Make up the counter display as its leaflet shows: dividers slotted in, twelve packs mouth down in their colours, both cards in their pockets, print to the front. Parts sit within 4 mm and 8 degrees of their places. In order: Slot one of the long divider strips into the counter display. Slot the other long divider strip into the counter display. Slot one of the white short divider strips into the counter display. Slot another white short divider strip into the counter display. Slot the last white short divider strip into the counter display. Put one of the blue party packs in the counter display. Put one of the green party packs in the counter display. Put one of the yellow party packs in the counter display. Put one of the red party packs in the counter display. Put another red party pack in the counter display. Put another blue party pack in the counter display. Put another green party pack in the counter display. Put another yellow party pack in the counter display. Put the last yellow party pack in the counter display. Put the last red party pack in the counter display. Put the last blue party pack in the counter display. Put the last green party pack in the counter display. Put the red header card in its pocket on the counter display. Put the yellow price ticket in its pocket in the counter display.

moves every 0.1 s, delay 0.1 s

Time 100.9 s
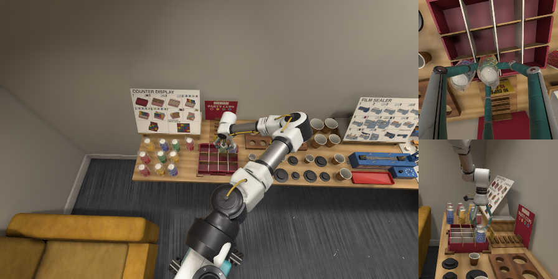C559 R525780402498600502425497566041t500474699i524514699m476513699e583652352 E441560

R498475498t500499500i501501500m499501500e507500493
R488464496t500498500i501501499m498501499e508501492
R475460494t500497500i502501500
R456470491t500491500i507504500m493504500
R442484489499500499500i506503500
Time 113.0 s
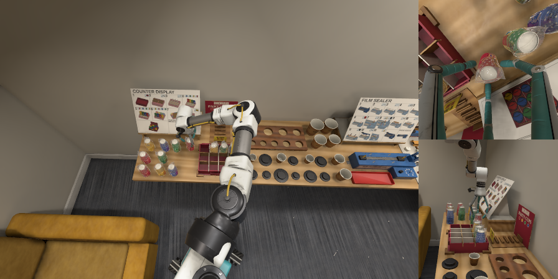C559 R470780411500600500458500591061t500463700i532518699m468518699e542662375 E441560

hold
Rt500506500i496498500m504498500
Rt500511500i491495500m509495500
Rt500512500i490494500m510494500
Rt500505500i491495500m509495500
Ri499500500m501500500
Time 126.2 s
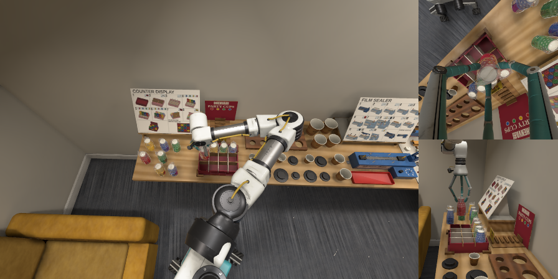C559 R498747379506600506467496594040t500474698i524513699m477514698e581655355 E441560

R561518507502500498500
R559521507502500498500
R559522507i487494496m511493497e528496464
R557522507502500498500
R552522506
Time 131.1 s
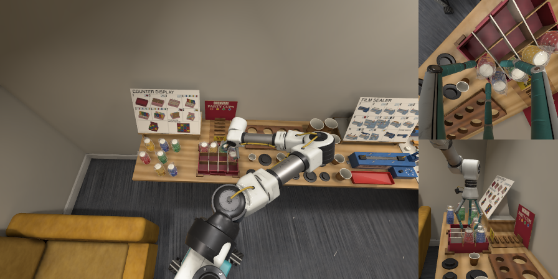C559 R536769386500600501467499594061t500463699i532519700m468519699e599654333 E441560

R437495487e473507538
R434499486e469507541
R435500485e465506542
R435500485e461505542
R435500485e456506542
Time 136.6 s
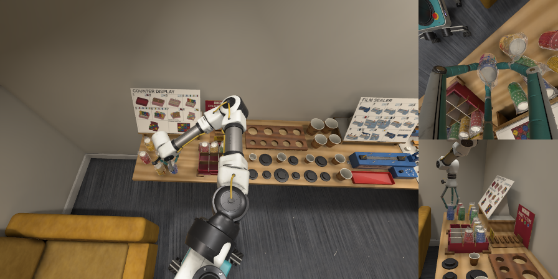C559 R447769366500600500467500594040t500474699i522513699m476514699e529658378 E441560

R551475511502500498500
R559488512502500497500
R561495513502500497500
R562499514502500497500
R561500514502500497500
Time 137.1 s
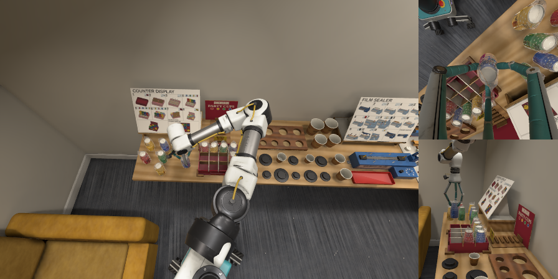C559 R469760371502600502467498594040t500474699i522513699m476514699e552656372 E441560

R561500514502500497500
R561499513502500497500
R561499513503500497500
R562499513503500497500
R562500514503500497500
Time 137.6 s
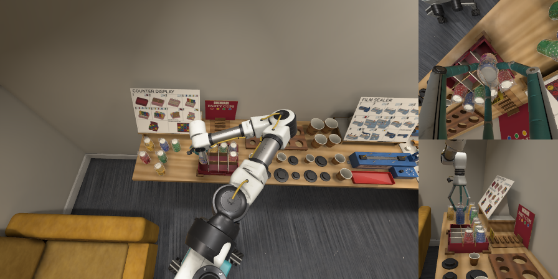C559 R495761378505600506467496594040t500474699i522513699m476513699e575657360 E441560

R561500513502500497500
R559499514502500497500e535498463
R550502511502500498500
R535507507
R519510503501500499500
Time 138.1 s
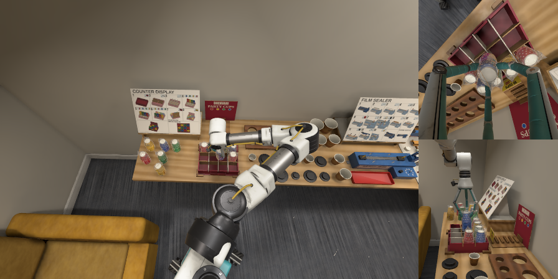C559 R520762385508599508467495594040t500474699i522513699m476513699e591657344 E441560

hold
R501502500
hold
R500499499
hold
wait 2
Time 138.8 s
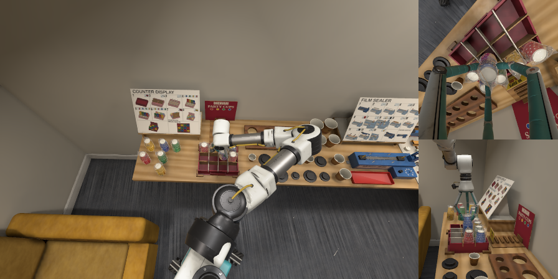C559 R523765386509599509467495594040t500474699i522513699m476513699e593657342 E441560

R499499499
R498499499
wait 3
R499502498501500500500
R499505497
R497508495
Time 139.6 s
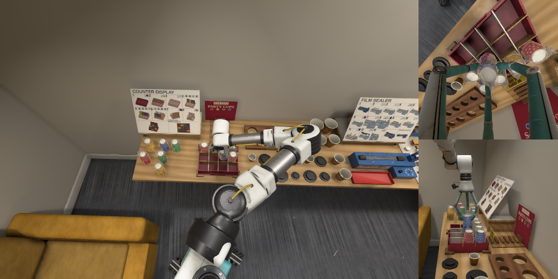C559 R523765386509599509467494594040t500474699i522513699m476513699e592657343 E441560

R496510494
R500517499497500503500
R505525505494500507500m514494496e500503500
R510530508493500508500e500504500
R509530507494500507500e498505502
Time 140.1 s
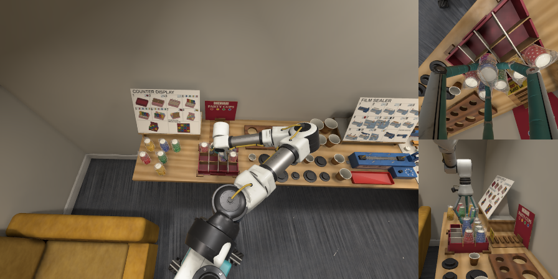C559 R523771385507600507467496594040t500474699i522513699m476514699e591657344 E441560

R505520504
R501509501499500502500
R499502499500500501500
hold
hold
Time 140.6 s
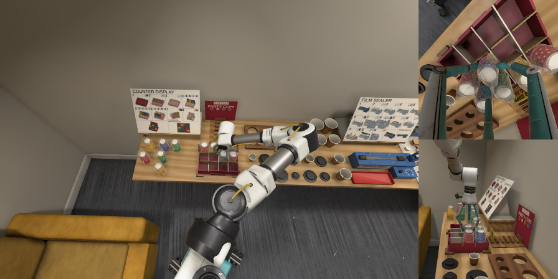C559 R524780387500600501467499594040t500474699i523513699m477514699e591658345 E441560

R500499499t500506498i489495497m510494497
Rt500502499i496498499m503498499
R500498499t500499500i501500500m499500500
Rt500499500i501501500m499501500
Rt500498500i502501500m499501500
Rt500498500i502501500m498501500
Rt500494500i506503500m496503500
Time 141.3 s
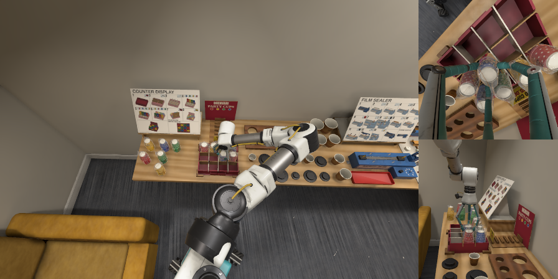C559 R524779387500600501467499594045t500472698i524514699m474515699e591658344 E441560

Rt500493501i507504500m494504500
Rt500493501
hold
R499497498
R500487498
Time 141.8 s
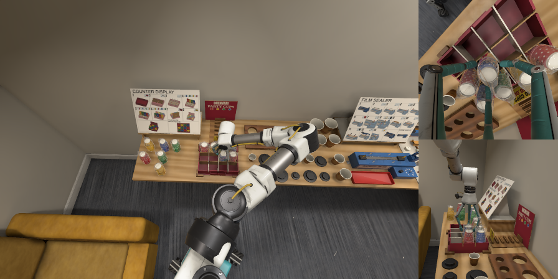C559 R524779387500600501467499594060t500463699i532518699m469519699e591658345 E441560

R498475499
R489464502
R475461505e495500506
R457471511e479503524
R443485515e463506539
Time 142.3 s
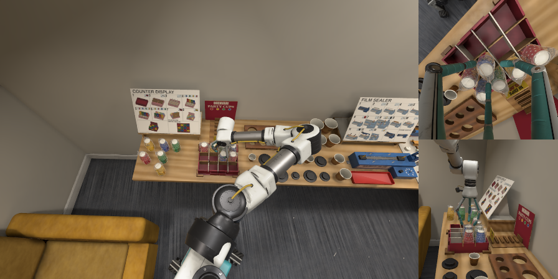C559 R519768389499600501467498594061t500463699i532518699m468519699e590657345 E441560

R434496518e451504548
R432500519
R432500518
R432500518500500500500
R432500518
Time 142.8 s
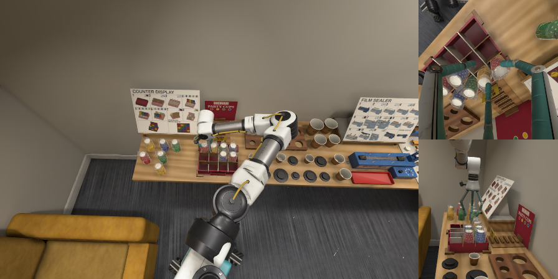C559 R495767395500600501467499594061t500463699i532518699m468519699e573658361 E441560

R432500518
R432499518500500501500
R433499517e434496523
R434499517
R437499517
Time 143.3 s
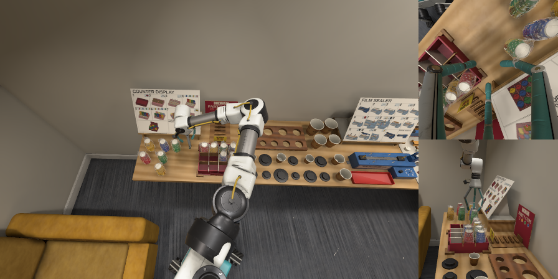C559 R466767403500600500467500594061t500463699i532518699m468519699e545656374 E441560

R450502513
R465504508
R483504503
hold
hold
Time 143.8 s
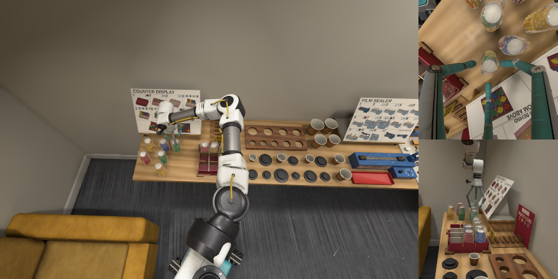C559 R446769409500600500467500594061t500463699i532518699m468519699e524656378 E441560

R501499498500500500500
hold
hold
R500505499
R501513499
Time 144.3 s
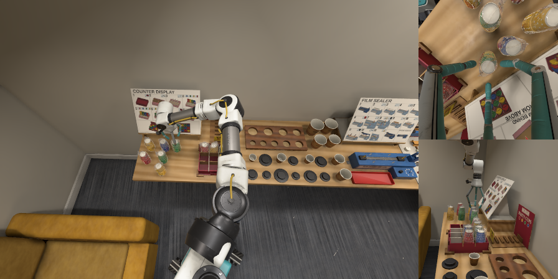C559 R446769409500600500467500594061t500463699i532518699m468519699e524657378 E441560

R501522498
R501526498e488507500
R501523498e488506500
R501518499e490507500
R500510499
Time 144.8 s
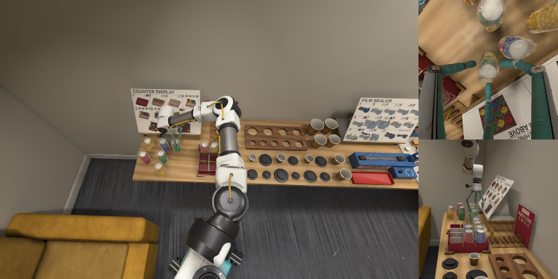C559 R446779409500600500467500594061t500463699i532518699m468519699e520659378 E441560

R501504498
hold
hold
hold
hold
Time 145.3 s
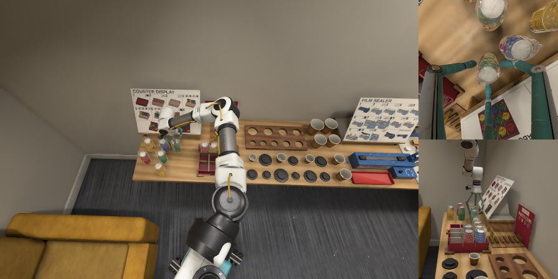C559 R446781409500600500467500594061t500463699i532518699m468519699e520660378 E441560

hold
R501498498
R502498498
hold
R501498498
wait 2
Rt500505500i496498500m504497500
Rt500511500i491495500m509494500
Rt500512500i490494500m509494500
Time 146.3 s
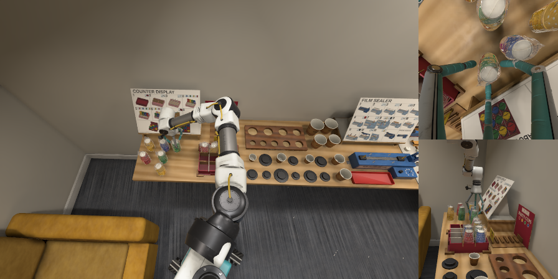C559 R446781409500600500467500594060t500464699i531518699m469518699e520660378 E441560

Rt500505500i496497500m504498500
Rt500503499i495497499m505498499
Rt500507498i490494497m510494497
Rt500510497i486493496m513492496
hold
R501493498
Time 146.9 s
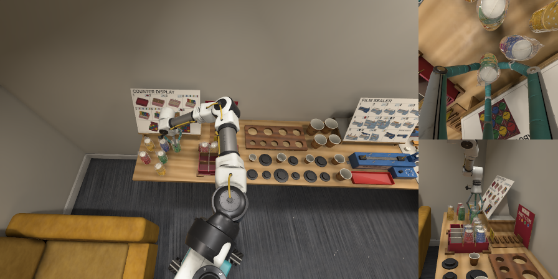C559 R446781409500600500467500594041t500474699i523514699m476513699e520660378 E441560

R501483498
R503468497t500508498i488492496
R508454495
R519451489
R533459481501500499500
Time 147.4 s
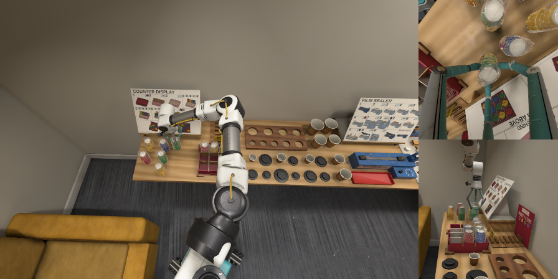C559 R449768407500600500467499594040t500474698i523514699m476513699e528656377 E441560

R545473474501500498500
R551486470502500497500
R553494468502500497500
R554498467502500496500m513494497
R555499467502500497500
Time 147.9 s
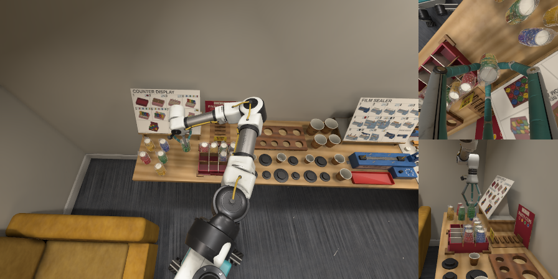C559 R470761396503600504467498594040t500475698i523513699m476513699e551656372 E441560

R555499468502500497500
R556499470502500497500
R557499474502500496500e549505470
R557500482502500497500e549505467
R556501491502500497500e544506467
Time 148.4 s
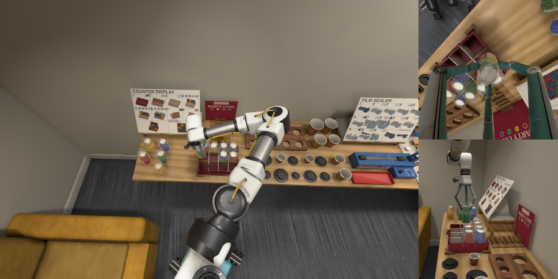C559 R491761386507600507467496594040t500475698i523513699m477513699e569657364 E441560

R548504498502500497500e535503472
R534508501
R518509501
R507506500
R502502499i488494496
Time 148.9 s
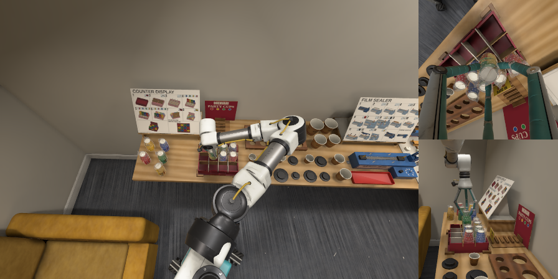C559 R507764386509599509467495594040t500475698i523513699m477513699e582658353 E441560

hold
hold
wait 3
R499499499
hold
hold
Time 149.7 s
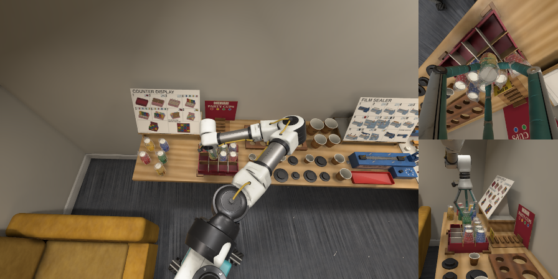C559 R508764386510599509467495594040t500475698i523513698m477513699e582658353 E441560

hold
R500502497501500499500
R499505496502500499500
R497508494502500499500
R496510494501500500500t500507498i487494497m513493496
R500517499498500503500
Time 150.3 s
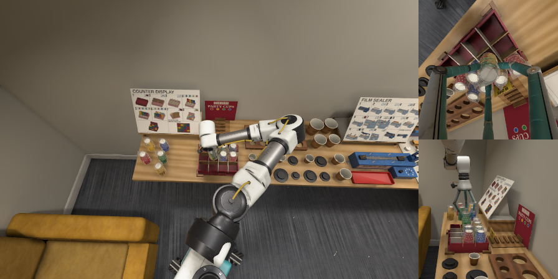C559 R507766385511599511467494594040t500475698i523513698m477513699e580658355 E441560

R506525505494500507500e502495499
R510531508493500508500
R510530507494500507500
R505520503497500505500
R502509501
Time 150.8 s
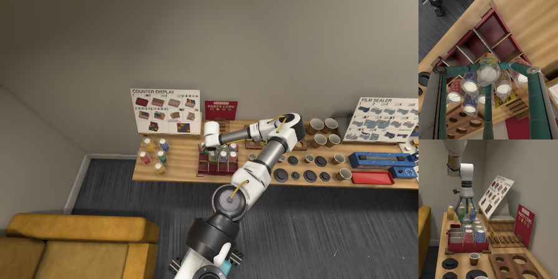C559 R509777387503600503467498594040t500474698i523514699m477513699e580657355 E441560

hold
R501499498500500500500
hold
R500499499
Rt500505499i491495498m510495497
Rt500502499i497498499m503498499
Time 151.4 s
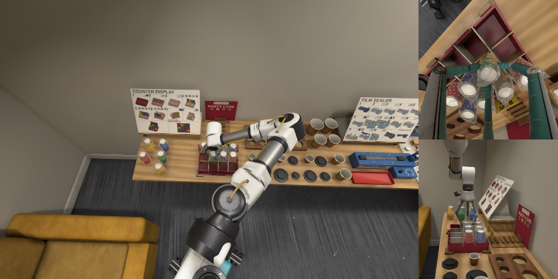C559 R509779387501600502467498594040t500474698i523514699m477513699e580657355 E441560

R500496498t500499500i501500500m499500500
R500488498t500499500i501501500m499501500
R498477498t500498500i501501500m499501500
R490465496t500498500i502501500m498501500
R480460494t500494500i505503500m495503500
R463469490t500492500i506504500m494504500
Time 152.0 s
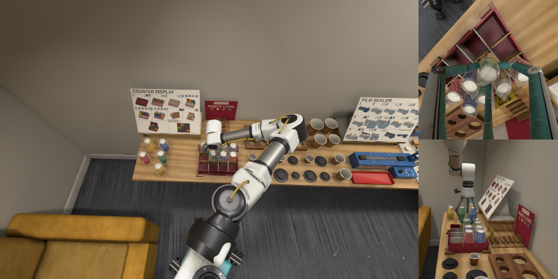C559 R508773387501600502467498594045t500472698i525515699m474514699e582656354 E441560

R449483487t500493501i505503500
R438495484499500500500t500496501m497502500
R435499484i502501501
R435500483
R436500482
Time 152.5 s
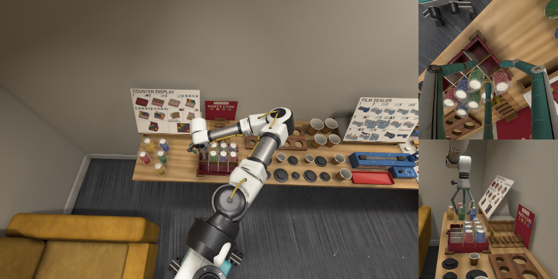C559 R488766382501600502467499594061t500463699i532519699m468518699e570657363 E441560

R436500482m500500501e442500528
R436500482499500501500
R436500483
R436500483
R436500483
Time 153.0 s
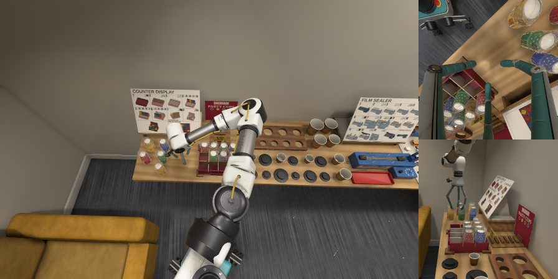C559 R460767374501600501467499594062t500463699i533519700m468519700e544657375 E441560

R437500483e438501508
R438499483e440498505
R442500483500500501500
R454503487
R468503491
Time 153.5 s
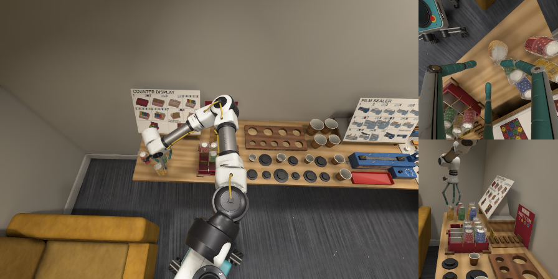C559 R434767368501600501467500594062t500463699i533519700m468519700e516657378 E441560

R483503495
hold
R499500498
hold
hold
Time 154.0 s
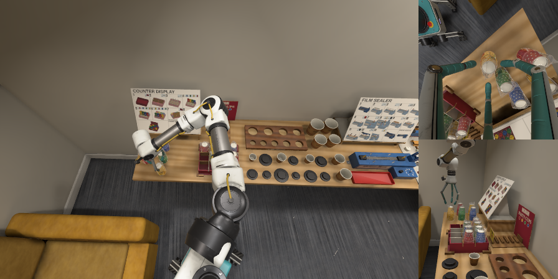C559 R425768366500600500467500594062t500463699i533519700m468519700e508658378 E441560

hold
hold
R501498498
R502498498
hold
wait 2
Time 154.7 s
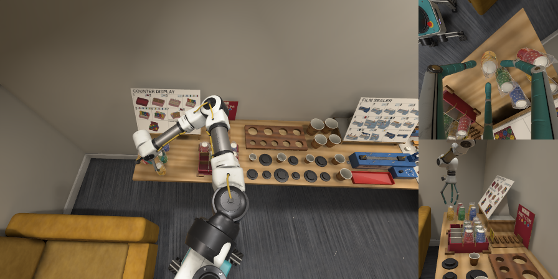C559 R426768365500600500467500594062t500463699i533519700m468519700e509658378 E441560

hold
R500505500
R500513501
R500522501499500500500
R500527500
R500525499
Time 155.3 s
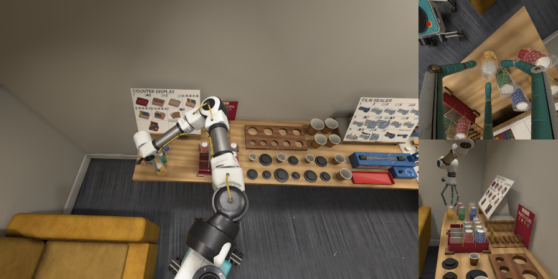C559 R426772366500600500467500594062t500463699i533519700m468519700e507659377 E441560

R501519499
R500510499
hold
hold
hold
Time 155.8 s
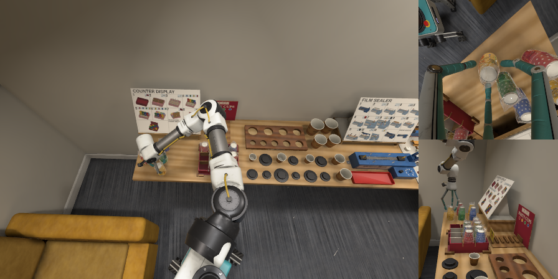C559 R426780366500600499467501594062t500463699i533519700m468519700e506663377 E441560

hold
R501499498
Rt500505500i495497500m505497500
Rt500511500i490494500m510494500
Rt500512500i489493500m511494500
Rt500501500i498498499m502499499
Rt500504499i493496498m507496498
Rt500508497i488493496m512493496
